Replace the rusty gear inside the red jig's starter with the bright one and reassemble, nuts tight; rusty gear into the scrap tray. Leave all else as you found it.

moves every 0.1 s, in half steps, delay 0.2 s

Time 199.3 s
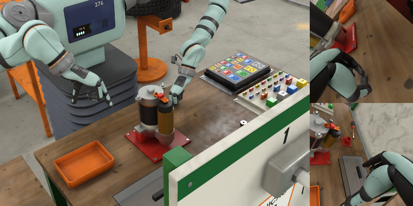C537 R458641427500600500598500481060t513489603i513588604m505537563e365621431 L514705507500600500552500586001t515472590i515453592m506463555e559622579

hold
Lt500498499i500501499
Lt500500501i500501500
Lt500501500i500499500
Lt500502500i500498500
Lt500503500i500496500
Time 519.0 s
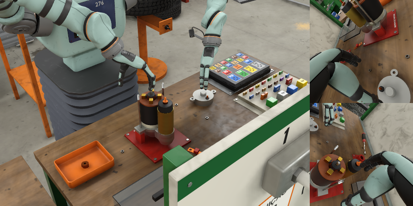C537 R480646452499600500599501485074t513496605i517582605m503583605e391565443 L539683511500600500524500597080t513510603i517410604m503411605e555596591

R426486431498504500500 L497528514500504500500
R431486434e416546494 L499512508
R440488442500504502500e431542497
R455490457e456524504
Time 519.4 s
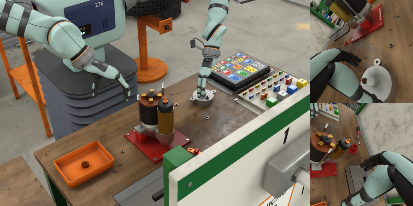C537 R464644437500600500598500482074t513496605i517582605m503583605e370574441 L539692515500600500529500596080t513510603i517410604m503411605e556600590

R472494474500502500500
R488496490
R496496497
R500496502
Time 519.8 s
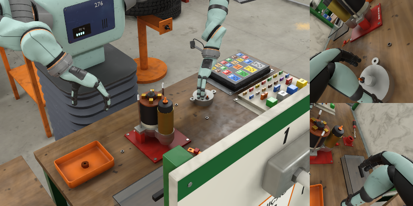C537 R455642428500600500598500480074t513496605i517582605m503583605e362579442 L539693515500600500529500596080t513510603i517410604m503411605e556600590

hold
hold
hold
hold
